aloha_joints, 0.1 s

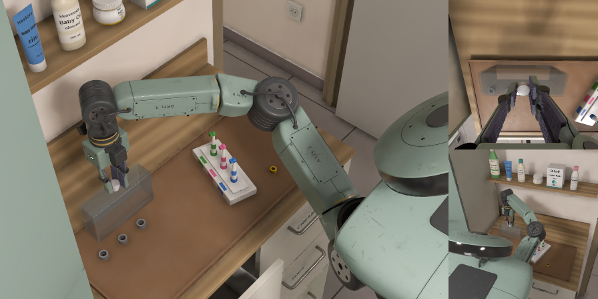R joints 22 116 -88 76 -66 98 56, 764 186 132, 0 0 -100, -1 -100 0, 21. Torso joints 618. Base. Camera -41 720 1260, 45 -51 -74, -75 -66 0
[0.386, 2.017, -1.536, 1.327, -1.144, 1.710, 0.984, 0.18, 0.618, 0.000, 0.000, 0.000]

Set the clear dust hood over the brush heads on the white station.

[0.382, 2.037, -1.523, 1.301, -1.131, 1.736, 0.974, 0.11, 0.618, 0.000, 0.000, 0.000]
